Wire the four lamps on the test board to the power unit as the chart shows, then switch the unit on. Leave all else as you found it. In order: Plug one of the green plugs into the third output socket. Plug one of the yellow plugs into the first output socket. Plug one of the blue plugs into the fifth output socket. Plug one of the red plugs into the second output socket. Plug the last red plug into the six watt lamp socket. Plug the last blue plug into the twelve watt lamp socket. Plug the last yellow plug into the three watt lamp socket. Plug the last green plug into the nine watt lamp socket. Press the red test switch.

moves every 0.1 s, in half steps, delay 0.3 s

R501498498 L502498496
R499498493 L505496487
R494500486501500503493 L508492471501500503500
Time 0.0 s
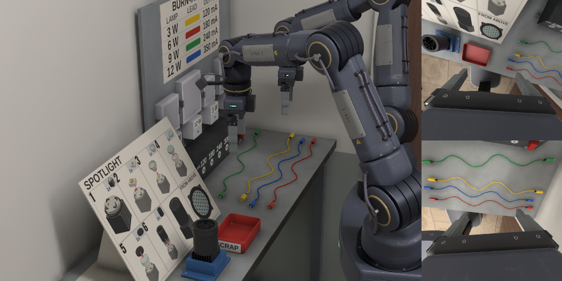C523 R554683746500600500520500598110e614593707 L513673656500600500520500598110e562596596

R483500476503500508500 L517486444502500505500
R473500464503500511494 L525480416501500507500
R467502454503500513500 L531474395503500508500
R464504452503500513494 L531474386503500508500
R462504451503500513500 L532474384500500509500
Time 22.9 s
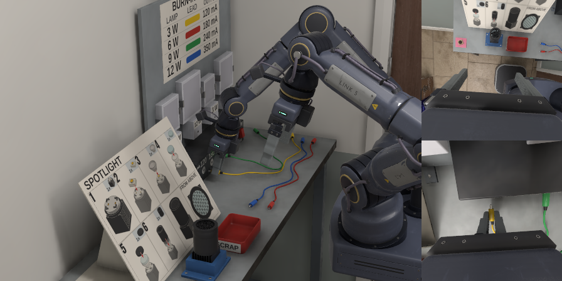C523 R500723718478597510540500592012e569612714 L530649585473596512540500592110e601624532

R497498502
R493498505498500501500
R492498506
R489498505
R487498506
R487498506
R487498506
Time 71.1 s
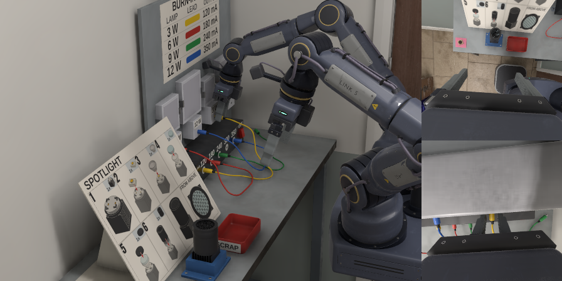C523 R503702772477597510539500592026e585615741 L531649585473596512540500592110e601624532

R521472502501514502500
R534468513502524503500
R550478536503538505500
R562496559503548505500
R568516579505548507500
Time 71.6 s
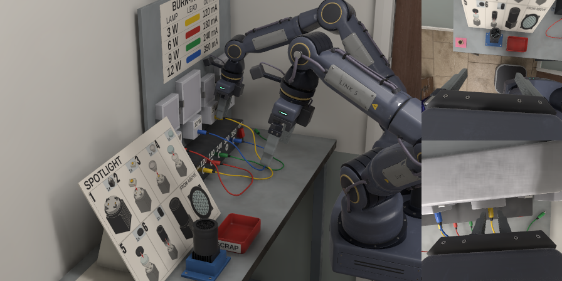C523 R505698772477597511544500590026e588613740 L531649585473596512540500592110e601624532

R573530593506548505500
R573542596506548505500
R566550593508548504500
R559558583507548503500
R545558566507544503500
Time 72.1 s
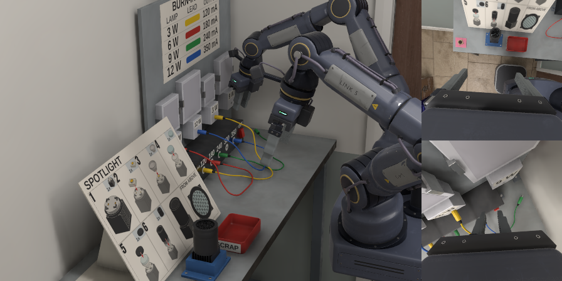C523 R521699789480595524576500565026e594609740 L531649585473596512540500592110e601624532

R531546544507532503500
R517532524506522501500
R509516509
hold
R502498499500500500500
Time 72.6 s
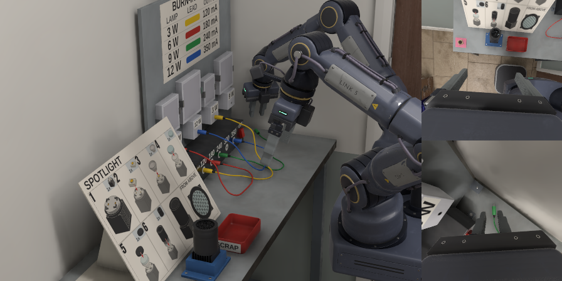C523 R535714809489593536596500529026e589615744 L531649585473596512540500592110e601624532

hold
R500500500
R500510497
R500522497
R500538497498498501500
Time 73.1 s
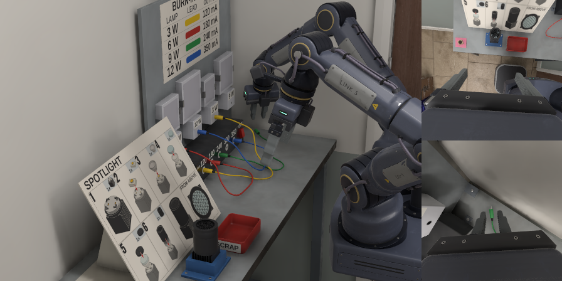C523 R536716811491592538597499524026e587617744 L531649585473596512540500592110e601624532

R502546499
R502544499501498502500
R500534500
R500522497
R502512499
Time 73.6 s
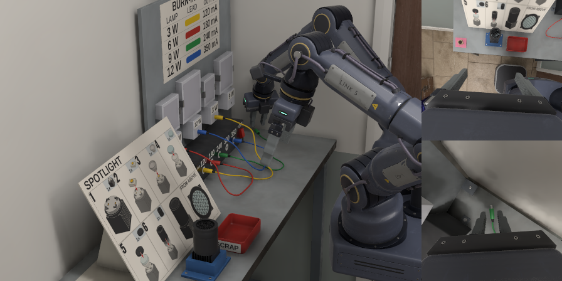C523 R535724810490592537597500525026e584620746 L531649585473596512540500592110e601624532

R502504499
hold
R500498500500500500474
hold
hold
